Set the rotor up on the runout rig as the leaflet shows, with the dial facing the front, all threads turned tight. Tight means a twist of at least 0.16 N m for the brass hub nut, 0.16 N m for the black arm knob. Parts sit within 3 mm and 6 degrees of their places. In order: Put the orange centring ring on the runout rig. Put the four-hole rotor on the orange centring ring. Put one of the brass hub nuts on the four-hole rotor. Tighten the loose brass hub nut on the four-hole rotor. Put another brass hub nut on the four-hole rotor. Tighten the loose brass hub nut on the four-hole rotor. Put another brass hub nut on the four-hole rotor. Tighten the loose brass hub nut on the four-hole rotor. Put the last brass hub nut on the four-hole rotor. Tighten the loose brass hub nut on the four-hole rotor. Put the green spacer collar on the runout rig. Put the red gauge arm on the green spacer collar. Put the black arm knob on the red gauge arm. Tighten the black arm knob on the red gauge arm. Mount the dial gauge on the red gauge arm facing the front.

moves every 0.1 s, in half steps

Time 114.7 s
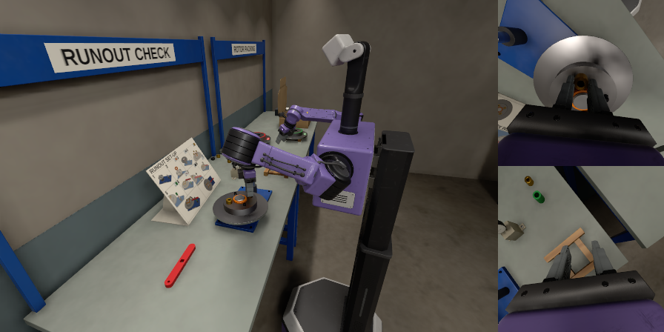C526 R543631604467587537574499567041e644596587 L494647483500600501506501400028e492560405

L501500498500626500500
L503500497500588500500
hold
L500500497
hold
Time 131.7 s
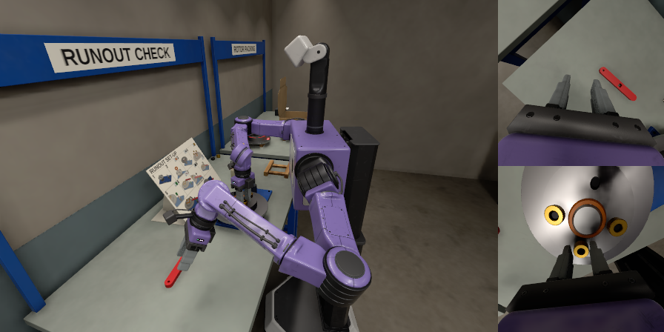C526 R488647467499600500561501579033e490588550 L448631372452587486472500596040e542605336

R500500500500370500500
R500500500500370500500
R500498500500370500500
R500498500500370500500
R500498500498368499500
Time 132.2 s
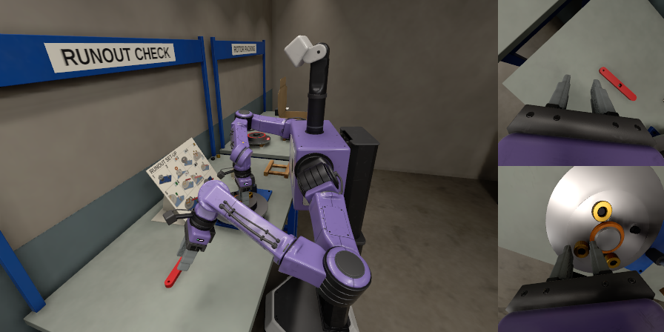C526 R488647467500600500463500593033e490581549 L448631372452587486472500596040e542605336

R500500500498368499500
R500500500497370500500
R500500500499370502500e503484500
R502498501499370502500
R500498500500370500500
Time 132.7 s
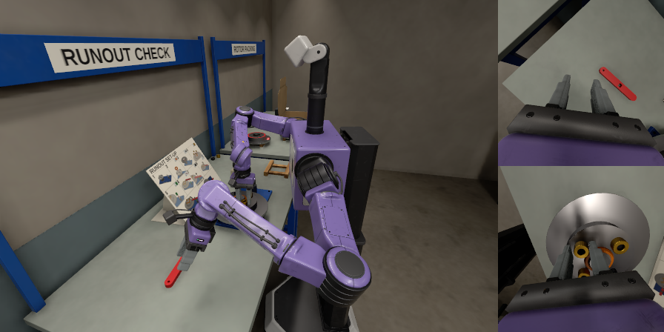C526 R488647467500600500401500514033e491576549 L448631372452587486472500596040e542605336

R500498500500370500500
R500500500500370500500
R500500500498370499500
R502500501500370500500
R500500500500370500500
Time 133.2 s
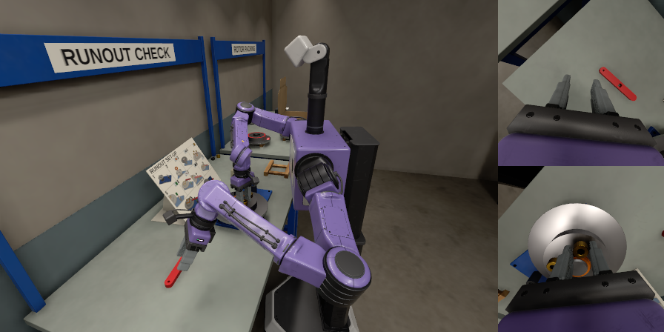C526 R488647467500600500438500422033e492571547 L447631372452587486472500596040e542605336

R500498500500368500500
R500500500500370500500
R499500502498370499500
R502500501498370499500
R500498500500376500500
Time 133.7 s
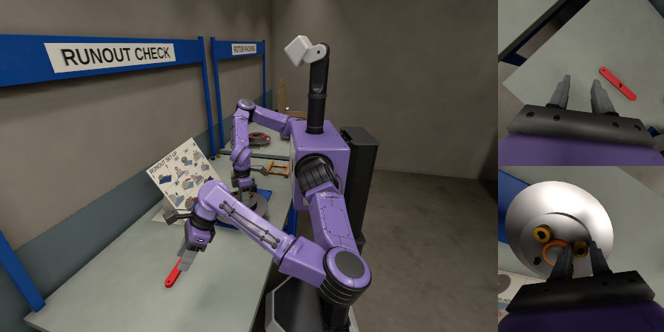C526 R488647467500600500536500407033e493568546 L447631372452587486472500596040e542605336

R500500500499416502500
R500500500500460500500
hold
hold
hold
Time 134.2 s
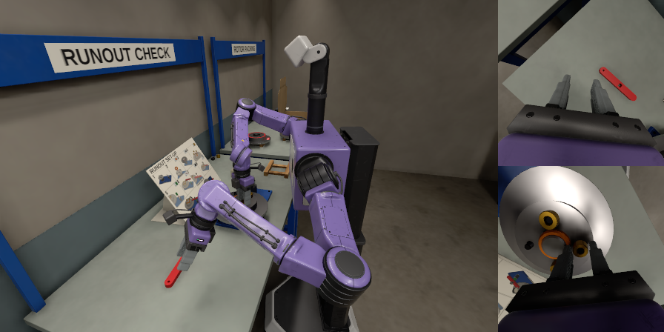C526 R488647467500600500560500420033e493566546 L447631372452587486472500596040e542605336

R502500501500508500484
R502500501500522500500
R501500498500560500500
R501500498500598500500
R501500498500622500500
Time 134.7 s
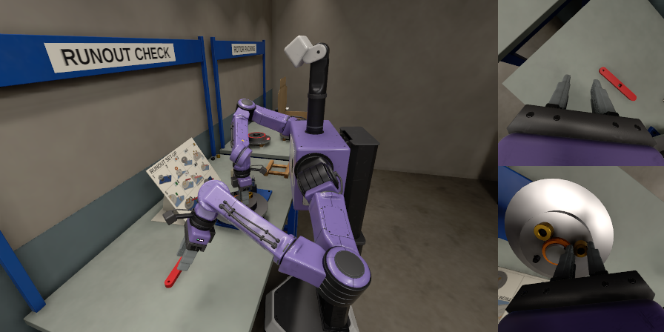C526 R488647467500600500521500402025e493567546 L447631372452587486472500596040e542605336

R501500498500630500500
R501500498500632500500
R501500498501632498500
R501500498501632498500e493526508
R501500498501632498500
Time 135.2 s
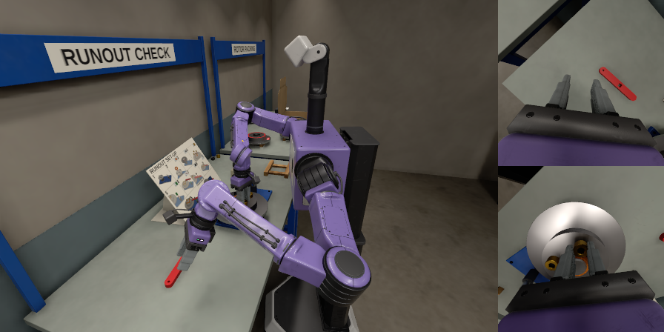C526 R488647467500600500426500432025e492571547 L447631372452587486472500596040e542605336

R501500498500632500500
R501500498500632500500
R500500497500632500500
R500500497500630500500
R500500497500630500500
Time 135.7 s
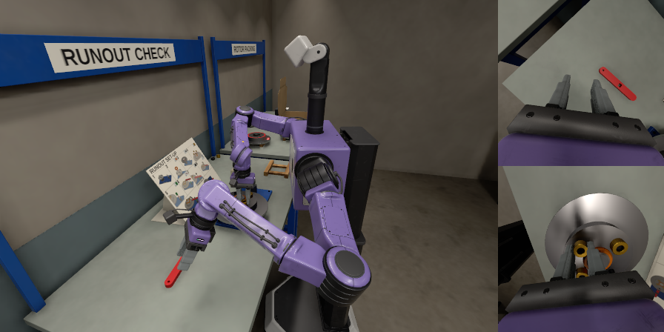C526 R488647467500600500404500529025e491576549 L448631372452587486472500596040e542605336

R500500497500630500500
R500500497500632500500
R500500497500632500500
R500500497500632500500
R500500497500630500500
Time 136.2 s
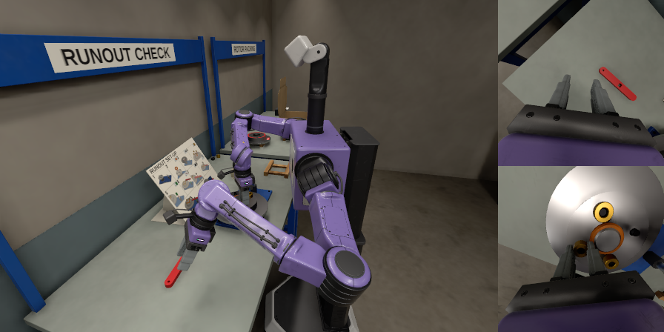C526 R488647467499600500478500597025e490581550 L448631372452587486472500596040e542605336

R500500497500630500500
R498500499500630500500
R498500499500632500500
R498500499500632500500
R498500499498632499500
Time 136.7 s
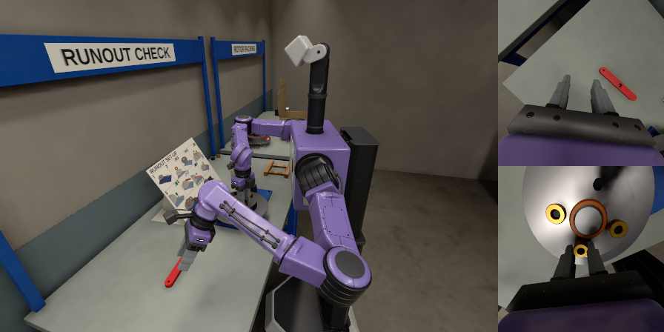C526 R488647467499600500573501568025e490587550 L448631372452587486472500596040e542605336

R498500499498630499500
R500500500500630500500
R500500500501622498500
R500500500500584497500
R500500500498542499500
